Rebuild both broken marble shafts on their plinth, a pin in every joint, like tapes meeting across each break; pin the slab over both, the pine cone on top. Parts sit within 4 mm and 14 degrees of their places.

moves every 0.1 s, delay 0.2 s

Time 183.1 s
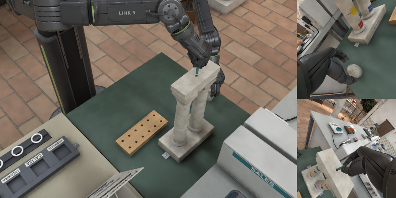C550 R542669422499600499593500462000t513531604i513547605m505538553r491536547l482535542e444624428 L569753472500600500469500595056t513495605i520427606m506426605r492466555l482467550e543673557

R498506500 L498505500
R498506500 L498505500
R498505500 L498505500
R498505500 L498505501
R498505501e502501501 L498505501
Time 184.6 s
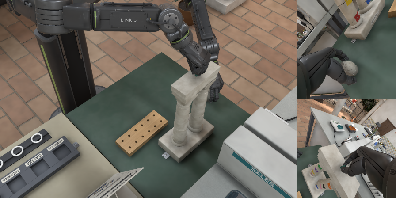C550 R541676422499600499592500462000t513531604i513547605m505538553r491536547l482535542e444626427 L569761472500600500469500595056t513495605i520427606m506426605r492466555l482467550e541678554

Rt500506498i501493498 Lt500499500i500502500m500503500
Rt500502499i500498499 Lt500497500i500504500m500505500
Rt500499500i500501500 Lm500505500
Rt500499500i500501500 Lt500497500i500504500m500505500
Rt500498500i500502500 Lt500497500i500504500m500505500
Rt500498500i499502500 Lt500497500i500505500m500505500
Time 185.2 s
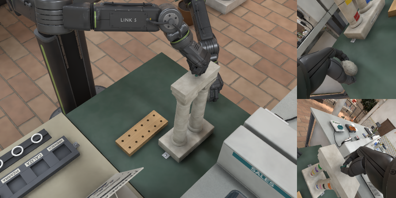C550 R541676422499600499592500462001t513530604i513549605m505538553r491536547l482535542e444626427 L569761472500600500469500595048t513492605i520431606m505432606r492466555l482467550e541678554

Rt500496500i499504500 Lt500497500i500505500m500506500
Rm500499502r500500501l500499502 Lt500496500i500505500m500506500
Ri500502500m500499503r500499503 Lt500496500i500506500m500501500
Rm500499506r500497504l501498505 Lt500496500i500506500
Rm500500504r500499505l500500503 Lt500501500i500504500
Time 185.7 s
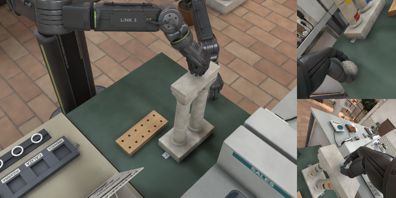C550 R541676422499600499592500462006t512526604i513553605m505537555r491535548l481534544e444626427 L569761472500600500469500595037t513488605i520438606m505438606r492466555l482467550e541678554

Rm500500503l500500502 Lt500492499i499504499m500506499l500500499
Rm500500502r500500503l500500501 Lt501485497i499507498m500509497r500500497l500500498
Rm500500502r500500502l500500501 Lt501489498i499505498m500506498
R499498501m500500502r500500502l500500501 L498497500t501488498i499506498m500506498l501500498
R498491501m500500502r500500502l500500501 L498489500t501486498i499507499r500500498l501500498
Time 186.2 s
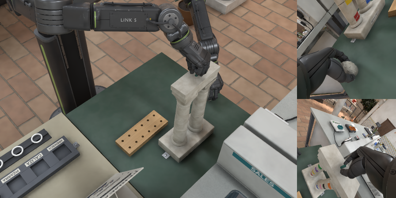C550 R541676422499600499592500462006t513526604i513553605m505537560r492534554l482533547e444626427 L569761472500600500469500595035t513487604i520440605m506439605r492466553l482467548e541678554

R497483501m500500502l500500501 L498477500t501485498i499507499m499507498r500500498
R489478503 L498461501r500500498l500500498
R480478507500499500500l501500501 L497449501r500500498l500500498
R465481513500498500500 L496439501t501483497i499508498m500508498r500500498e510469517
R452485517500497500500 L495434500t501481496i499509498m500509498r500500498l500500498e509466515
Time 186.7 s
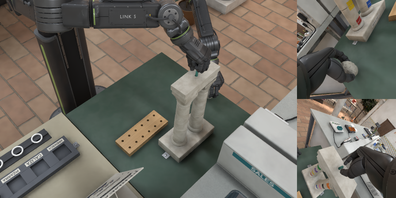C550 R540670422499600499593500462006t513526604i513553605m505537562r492534556l481534549e441623426 L569753472500600500469500595034t513487605i520440605m505439605r492466551l482467546e544672558

R443490519501496500500 L494432500t501479495i499511497m500510497l500499498e507466515
R439495521501496500500l500499501 L492431500r500499498e506467512
R438499521501496500500e449493486 L491432499
R439501521501496501500e450496488 L489432498l500499499
R444502520502496501500e455499491 L488432496
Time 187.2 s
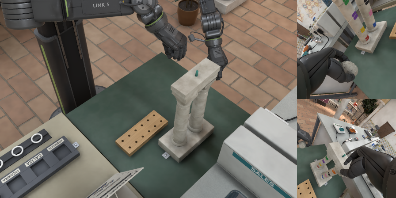C550 R516665431501600498594498467006t513526604i513553605m505537562r492534556l482533550e420617419 L567722472500600500469500595034t512486604i520440605m505440605r492466548l482466543e547658566

R451504518 L486433494r499499500
R463507514501498501500 L484434489
R475507509 L482436485
R486506505 L479439478
L477443472
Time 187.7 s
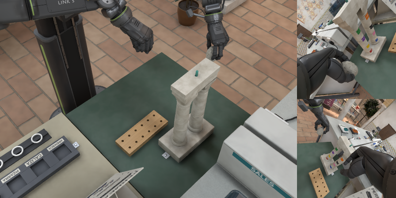C550 R498667437501600499596499471006t513526604i513553605m505537562r492534556l482533550e404617416 L562696469500600500469500595034t512486604i520440605m505440605r491465547l482465543e547646566

R497501501 L476448465e494473463
L475453459
L475460453
L475466449
L476472445
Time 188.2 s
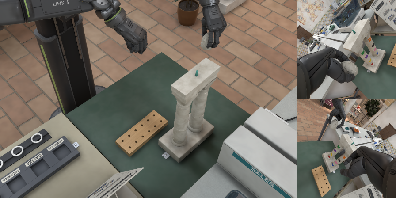C550 R496668438500600499596500471006t513526604i513553605m505537562r492534556l482533550e403618416 L553674455500600500469500595034t512486604i520440605m505440605r491465547l482465543e544635550

L478477443
L481485445
L484492450499500499500e470497447
L489500462t503479496r500499499
L493504475
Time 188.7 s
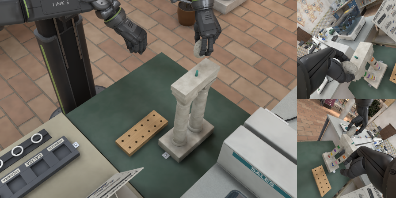C550 R496668438500600500596500471006t513526604i513553605m505537562r492534556l482533550e403618416 L543663429499600501469499595034t512486604i520440605m505440605r491465547l482465543e533631525

L497505488
hold
hold
hold
hold
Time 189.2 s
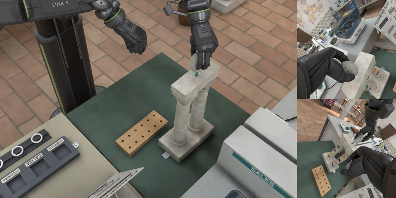C550 R496668438500600500596500471006t513526604i513553605m505537562r492534556l482533550e403617416 L541665422500600500469500595034t513486605i520440605m505440605r491464547l482465542e529632518

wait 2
R500499502 L500499503
R500499503 L501500503
hold
L500499503
hold
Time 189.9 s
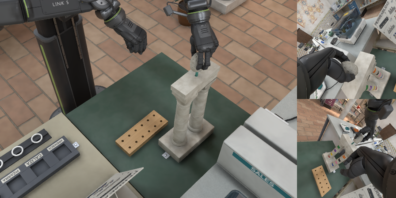C550 R496668438500600500596500471006t513526604i513553605m505537562r492534556l482533550e403617416 L541665422500600500469500595034t513486605i520440605m505440605r491464547l482465542e529632519

hold
hold
L500499501
L501501500501500500500
L501502500
L501504501t501479495
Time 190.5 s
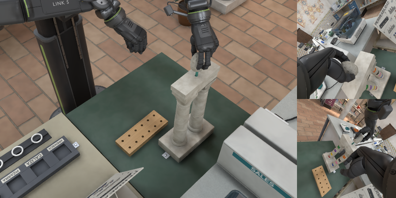C550 R496668438500600500596500471006t513526604i513553605m505537562r492534556l482533550e403617416 L541665422500600500469500595034t513486605i520440605m505440605r491464547l482465542e529632518

L500504501
L500505502
L499505502
L499505502
L499505502
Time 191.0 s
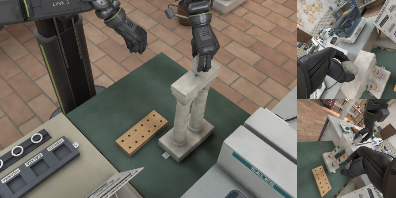C550 R496668438500600500596500471006t513526604i513553605m505537562r492534556l482533550e403617416 L542667421500600501469499595034t513486604i520440605m505440605r491464547l482465542e529633518

L500505502
L500505502
L499505502
L499505501
L499505501
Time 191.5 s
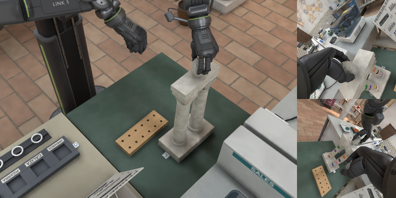C550 R496668438500600500596500471006t513526604i513553605m505537562r492534556l482533550e403617416 L542670421500600501469499595034t513486604i520440605m505440605r491464547l482465542e529635518

L499505501
L499505502
L500503502
L500501502
hold
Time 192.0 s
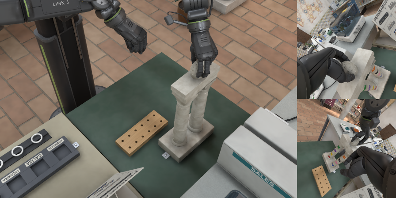C550 R496668438500600500596500471006t513526604i513553605m505537562r492534556l482533550e403617416 L542673421500600501469499595034t513486604i520440605m505440605r491464547l482465542e530636518

hold
L499500502t501488498i499506499m500506498
Lt500499500i500501500m500501500
Lt500501500i500499500m500499500
Lt500501500i500498500m500498500
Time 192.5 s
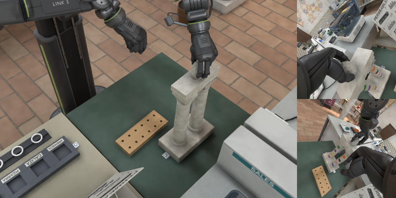C550 R496668438500600500596500471006t513526604i513553605m505537562r492534556l482533550e403617416 L542673421500600501469499595035t513487604i520440605m505440605r491464547l482465542e530636518

Lt500501500i500498500m500497500
Lt500502500i500497500m500497500
Lt500507500i500491500m500491500r500500501l500501501
Li500490500m500491500r500502505l500502504
Lt500504500r500501504l500501503
Lr500501503l501501505
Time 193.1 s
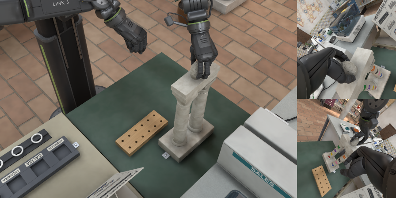C550 R496668438500600500596500471006t513526604i513553605m505537562r492534556l482533550e403617416 L542673421500600501469499595050t512494605i520431605m505431605r492465548l482466544e530636518

L500495502t500499500r500502503
L500487502r500502503l500500503
L499477502
L498467503500501500500r500500502l500500502
L496462509e496482502
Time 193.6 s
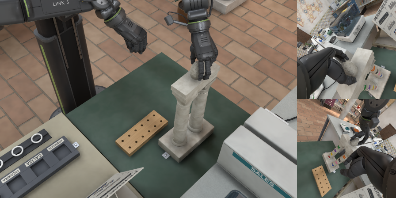C550 R496668438500600500596500471006t513526604i513553605m505537562r492534556l482533550e403617416 L542669421500600501469499595054t512494605i520428605m505428605r492467554l482467549e529635518

L493464518500502500500r500499501e503480513
L489472530499503500500r500499501
L485483543499504501500
L482494553500504501500
L480503558500504501500
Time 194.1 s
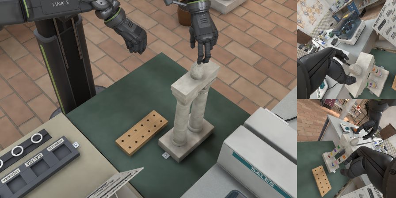C550 R496668438500600500596499471006t513526604i513553605m505537562r492534556l482533550e403617416 L538656430500600500472500596054t512494605i520428605m505428605r492466555l482467550e533627526

L480510556500504501500e521502551
L481514550500504501500
L485515540
L489514529
L493512518
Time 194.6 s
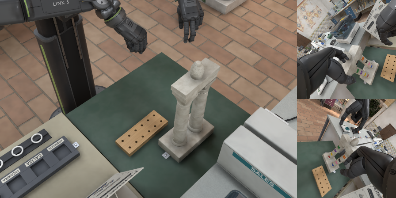C550 R496668439500600500596500471006t513526604i513553605m505537562r492534556l482533550e403617416 L531660452500600499477501597054t512494605i520428605m505428605r492466556l482467550e542628548

hold
hold
hold
hold
hold
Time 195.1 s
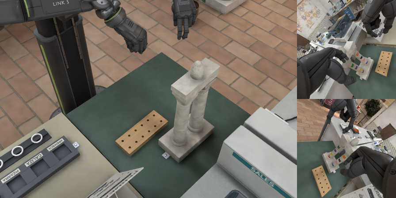C550 R496668438500600500596500471006t513526604i513553605m505537562r492534556l482533550e403617416 L529663456500600499478500597054t512494605i520428605m505428605r492466556l482467550e543629552

hold
hold
hold
hold
hold
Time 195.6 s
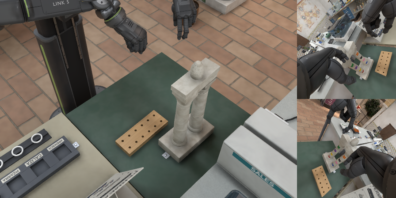C550 R496668438500600500596500471006t513526604i513553605m505537562r492534556l482533550e403617416 L529663456499600500478500597054t512494605i520428605m505428605r492466556l482467550e543629552

hold
hold
hold
hold
hold
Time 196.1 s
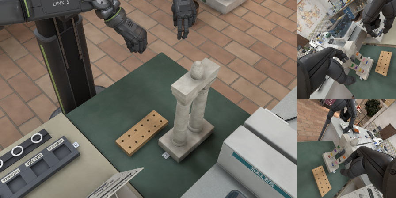C550 R496668438500600500596500471006t513526604i513553605m505537562r492534556l482533550e403617416 L529663456499600500478500597054t512494605i520428605m505428605r492466556l482467550e543629552

done
